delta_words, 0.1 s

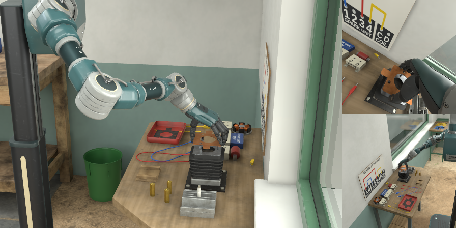R 122 680 1553, 6 99 13, 99 -5 -14, 83, tips 15 -1 124, 21 97 125, 4 95 125, -13 96 121, -27 93 108. Base. Camera 829, 0 36 93, 100 0 0

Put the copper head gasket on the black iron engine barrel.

R down 5 near 2 tipnear 1 tipright 1 close 15t500516501i499489501m500497500r500496501l500500500 B500500500
